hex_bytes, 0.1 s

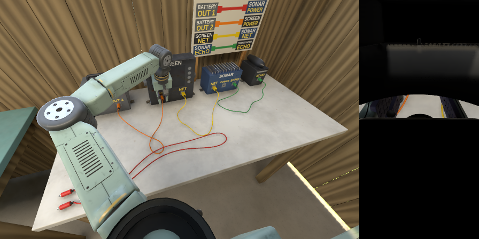R -88 462 590, -6 98 21, 96 0 30, 25. Base. Head -17 47. Camera 1321, 0 73 69, 100 0 0

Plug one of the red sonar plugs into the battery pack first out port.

800800800800800800BAC800800800800800
